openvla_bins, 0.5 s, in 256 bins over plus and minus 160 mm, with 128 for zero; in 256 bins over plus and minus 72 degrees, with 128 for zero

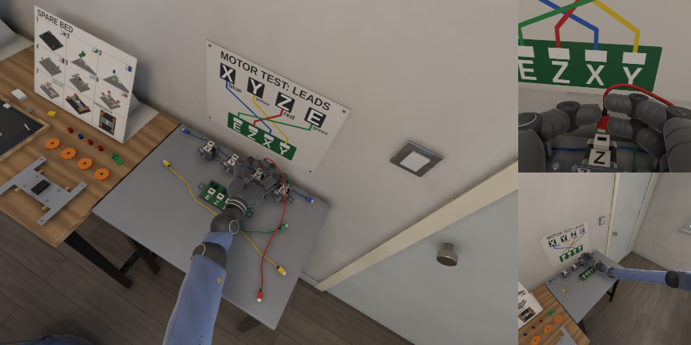R 12 -30 910, 40 -67 62, 90 43 -11, 4, tips 0 -15 159, 15 9 159, -15 14 160. Base. Camera 838, 15 -53 -83

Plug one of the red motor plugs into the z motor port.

127 129 130 126 131 126 0 128 128 128 128 128 128 128 128 128 128 128 128
